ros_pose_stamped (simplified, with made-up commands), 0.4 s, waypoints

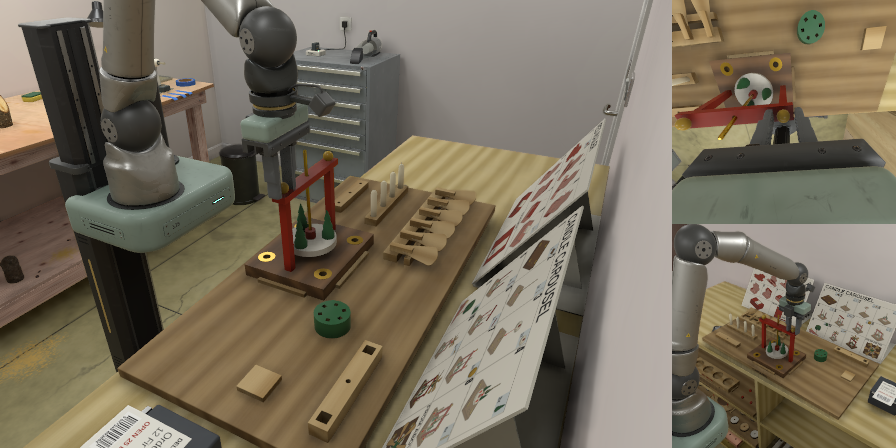R 480 -95 1054, 0 3 -100, 0 -100 -3, 30. Base. Camera 903 -687 1381, -42 77 -48, 88 48 -1
pose: {position: {x: 0.4797, y: -0.0953, z: 1.0544}, orientation: {x: -1.000, y: 0.001, z: -0.001, w: 0.016}}
gripper: {position: 0.0299}
base: {forward: 0.0000, left: 0.0000, turn_left: 0.000}

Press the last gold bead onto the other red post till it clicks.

pose: {position: {x: 0.4797, y: -0.0953, z: 1.0750}, orientation: {x: -1.000, y: 0.001, z: -0.001, w: 0.016}}
base: {forward: 0.0000, left: 0.0002, turn_left: 0.000}
